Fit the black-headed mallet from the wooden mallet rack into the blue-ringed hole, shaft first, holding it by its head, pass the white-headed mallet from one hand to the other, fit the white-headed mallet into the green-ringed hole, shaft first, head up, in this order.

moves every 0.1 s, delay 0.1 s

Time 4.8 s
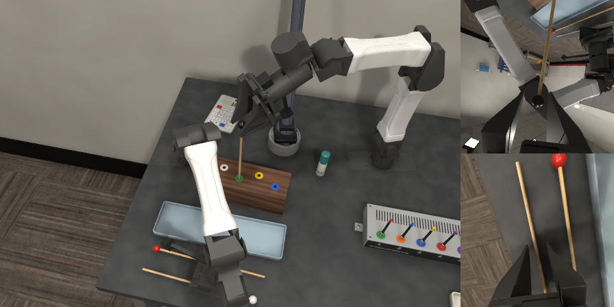C552 R476743341479598505521500598033 L504672402418543462543502410044

L499499500500500500465
hold
R500500499 L500500498
hold
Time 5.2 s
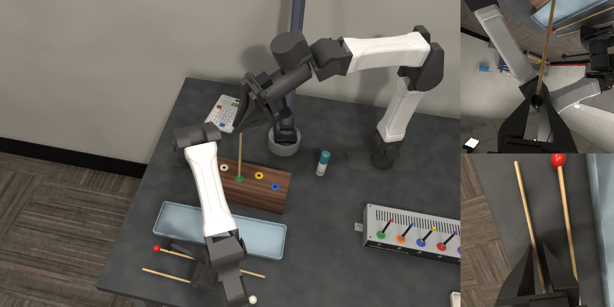C552 R476743341479598505521499598005 L503672402418543462543502410018

hold
hold
R500494499 L500495500
R501486499 L500489500
R502475501499500499500 L500480499
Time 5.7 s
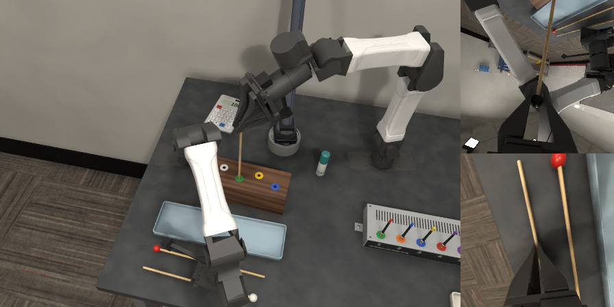C552 R476742341479598505521499598005 L503671402418543462543502410017

R501465505498501496500 L500475499
R501457515496503491500 L500470499
R503455525494504487500 L499469499500500500500
R503456535493505484500 L500469499
